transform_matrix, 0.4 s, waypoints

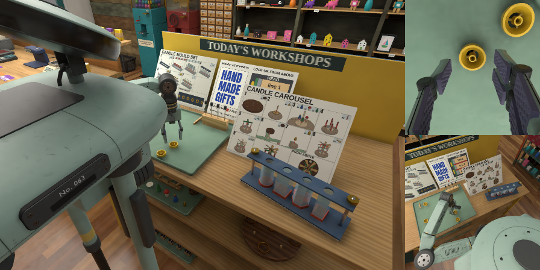R 566 93 62, 0 0 -100, -64 76 0, 54. Base. Camera -120 -442 652, 72 40 -56, 48 -88 -2
matrix: -0.764 -0.645 -0.002 0.566 -0.645 0.764 -0.001 0.093 0.002 0.001 -1.000 0.062; gripper: 0.054
base: 0.000 0.000 0.000

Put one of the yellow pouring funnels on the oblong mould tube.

matrix: -0.764 -0.645 -0.002 0.566 -0.645 0.764 -0.001 0.093 0.002 0.000 -1.000 0.044
